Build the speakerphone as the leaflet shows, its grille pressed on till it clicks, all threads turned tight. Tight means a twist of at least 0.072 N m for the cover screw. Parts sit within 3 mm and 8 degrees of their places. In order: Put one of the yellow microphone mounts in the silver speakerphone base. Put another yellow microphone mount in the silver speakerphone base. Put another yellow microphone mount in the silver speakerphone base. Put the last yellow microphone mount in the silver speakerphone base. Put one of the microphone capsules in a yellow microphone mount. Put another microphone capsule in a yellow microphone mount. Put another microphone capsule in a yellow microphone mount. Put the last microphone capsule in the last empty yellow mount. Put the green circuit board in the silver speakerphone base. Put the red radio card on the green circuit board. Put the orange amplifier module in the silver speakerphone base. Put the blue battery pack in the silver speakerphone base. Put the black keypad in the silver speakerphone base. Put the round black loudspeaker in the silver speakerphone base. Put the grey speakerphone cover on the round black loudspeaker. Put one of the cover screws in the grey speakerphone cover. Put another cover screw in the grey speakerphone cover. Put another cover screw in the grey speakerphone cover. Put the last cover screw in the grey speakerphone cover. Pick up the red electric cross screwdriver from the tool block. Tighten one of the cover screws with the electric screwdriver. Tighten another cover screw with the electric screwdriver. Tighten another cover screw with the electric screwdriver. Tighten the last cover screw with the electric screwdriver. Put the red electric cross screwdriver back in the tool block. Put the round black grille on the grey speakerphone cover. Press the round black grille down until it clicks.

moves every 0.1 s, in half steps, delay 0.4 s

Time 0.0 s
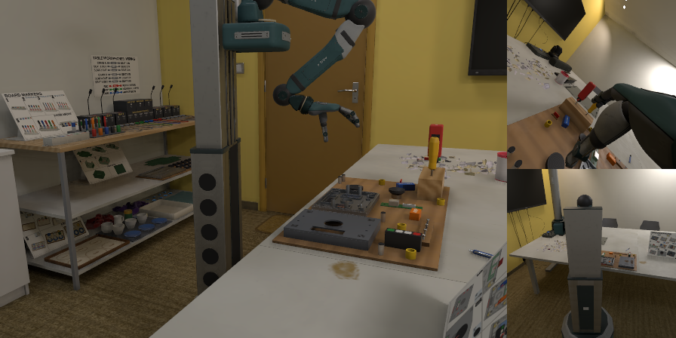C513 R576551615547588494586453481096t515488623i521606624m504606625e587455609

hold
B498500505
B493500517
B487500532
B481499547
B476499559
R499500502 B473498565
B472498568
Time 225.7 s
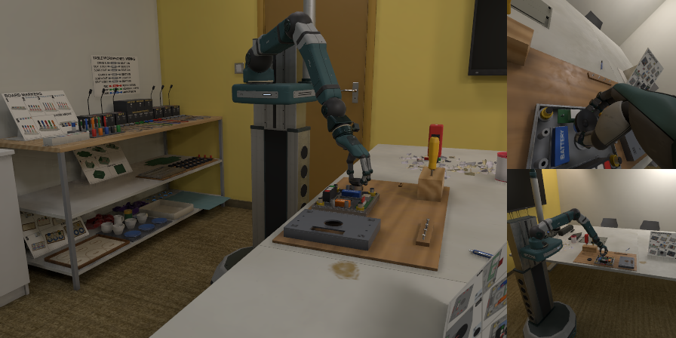C513 R577582564500600500540500408042t516517624i524575625m506574625e540461640

R497504500
hold
hold
Rt501532491m500484495
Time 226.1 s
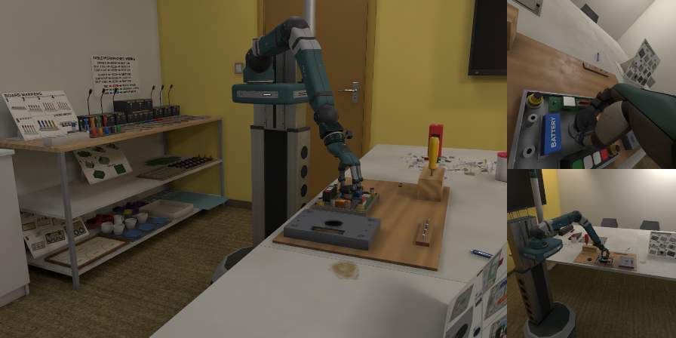C513 R571587561500600500537500407042t516517624i524575625m506574625e537465638

R500500500
R500502500499498502500
R499504502
R499504502497498500500
R500506500
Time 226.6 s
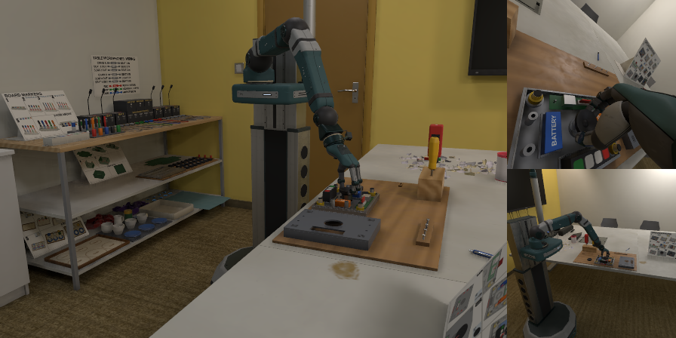C513 R571588561500600500537500407042t515517624i524575625m506574625e537466638

R500508500500500500500
R500508500
R498512499
R498512499
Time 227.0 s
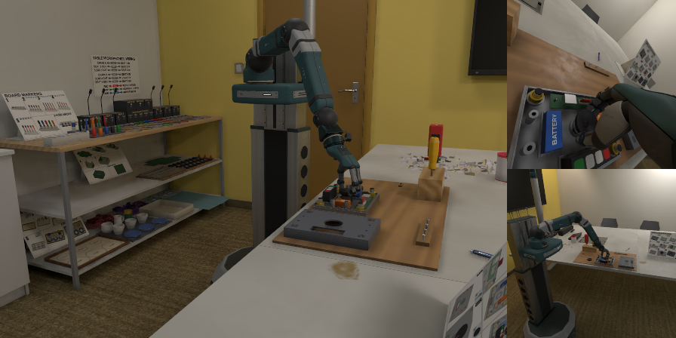C513 R571589561499600499538499407042t514518624i524575625m506575625e537466637

hold
hold
hold
hold
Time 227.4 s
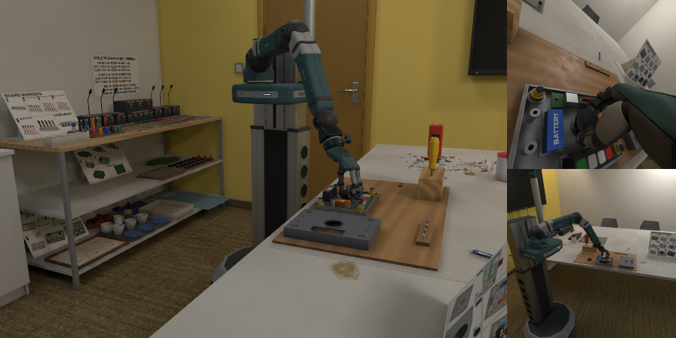C513 R571591561499600499538499407042t515517624i524574625m506575625e538468637

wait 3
Rt502521496i499489498m500489497
Rt500505500i500497500m500497500
Rt500498500i500502500m500501500
Rt500497500i500504500m500504500
Rt500495500i500506500m500506500
Ri500505500m500506500
Rt500499500i500502500m500502500
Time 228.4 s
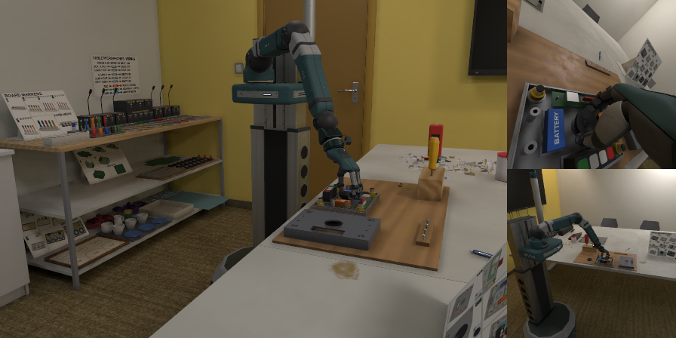C513 R571591561499600499538499407044t515516625i524575625m506575626e538469637

hold
R500496500t500502500
R500482500
R499464502
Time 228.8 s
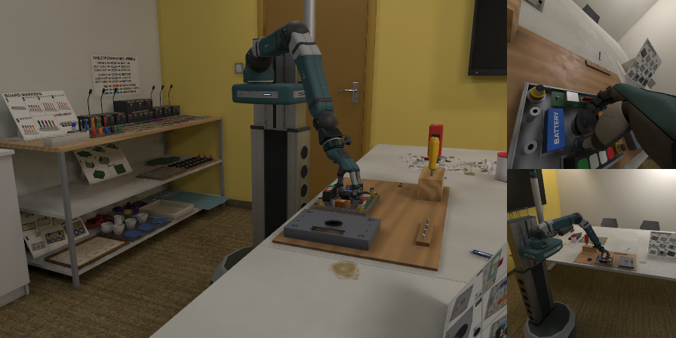C513 R571591561499600499538499407055t515511625i524581625m506581626e538469637

R494446501
R492432497500502500500
R490430497
R488436496
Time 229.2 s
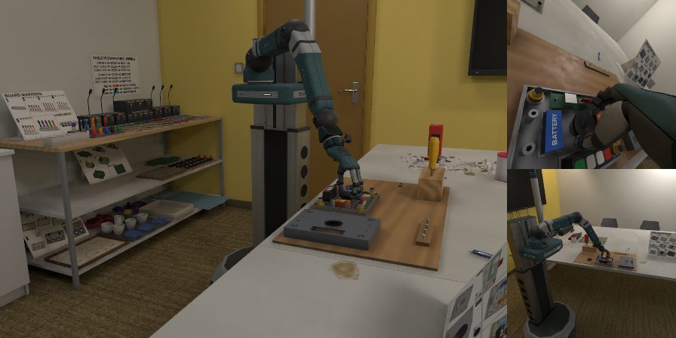C513 R571588561499600498538499407053t515513625i524581625m506580626e537467637

R491446495502502501500
R492458497
R494472498
R496482499
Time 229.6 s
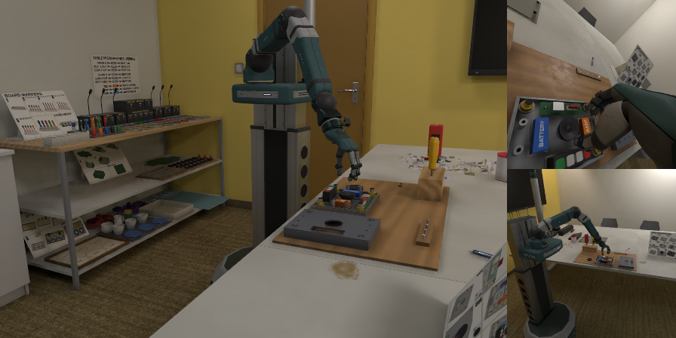C513 R569574561499600498537498407052t515513625i524580625m506580626e536456640

hold
R500498500
hold
hold
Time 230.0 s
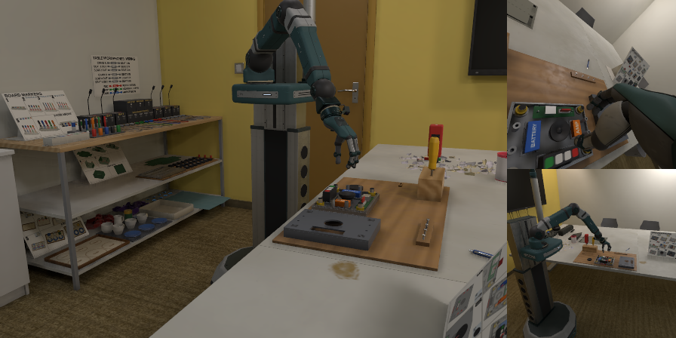C513 R568566560499600499536499407052t515513625i524580625m506580626e534449642

hold
B503500500
B507500501
B511500502
B515500502
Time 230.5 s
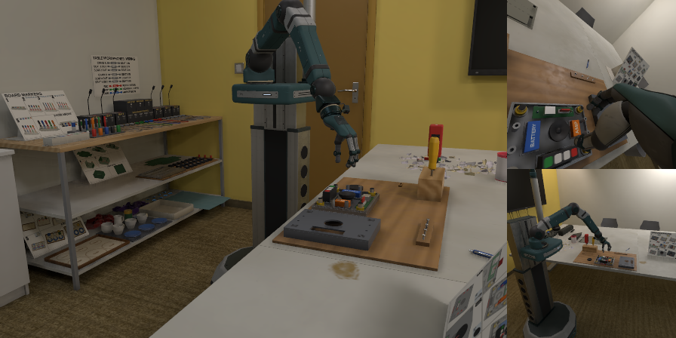C513 R568565560499600499536499407052t515513625i524580625m506580626e534449643

B520500502
B524500503
B527500504
B531500504
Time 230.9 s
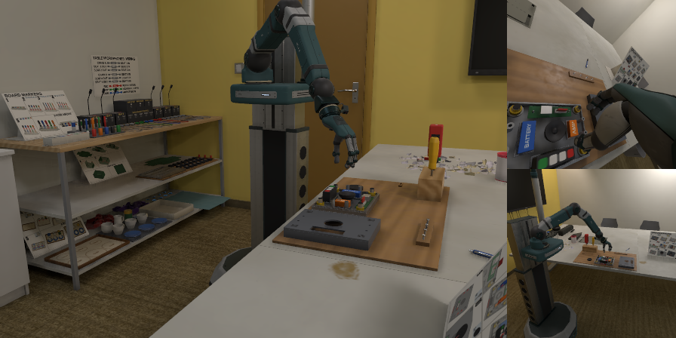C513 R566565557499600499536499407052t515513625i524580625m506580626e532449641

B535500505
B539500505
B543500506
B546500506
